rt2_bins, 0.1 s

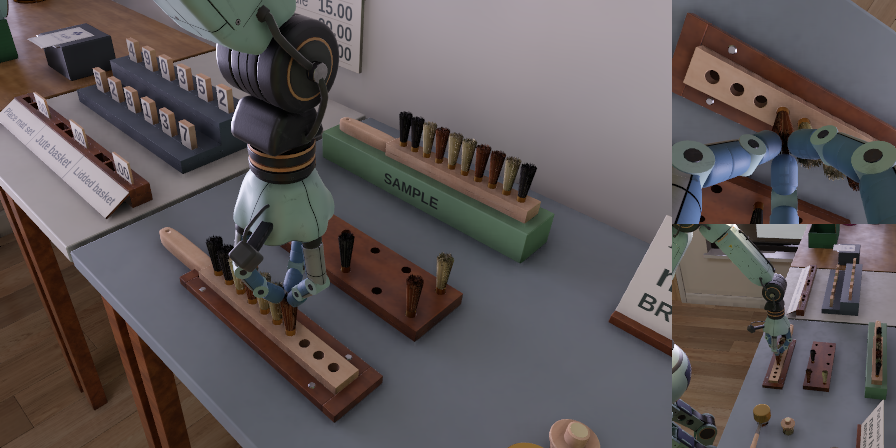R 391 -138 85, -1 0 -100, 43 90 0, 7, tips 0 -11 145, 10 6 145, -9 6 145. Base. Camera -12 -342 507, 75 28 -60, 36 -93 1

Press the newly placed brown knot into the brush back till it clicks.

0 134 119 131 128 128 128 203 128 124 128 133 130 128 123 131 128 128 128 128
